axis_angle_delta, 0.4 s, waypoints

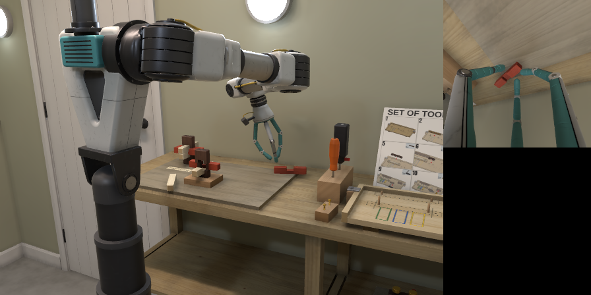R 683 -62 78, 16 -20 -97, 75 66 -1, 33, tips 0 -38 199, 13 8 199, -13 7 199. Base. Camera -573 -801 505, 76 60 -26, 61 -79 -3

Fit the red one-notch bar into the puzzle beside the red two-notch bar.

position: 1.8 -0.7 -0.2; rotation: 0.06 0.04 -1.00 13.7; gripper: 3.3; thumb: 0.0 0.0 0.0; index: 0.0 0.0 0.0; middle: 0.0 0.0 0.0
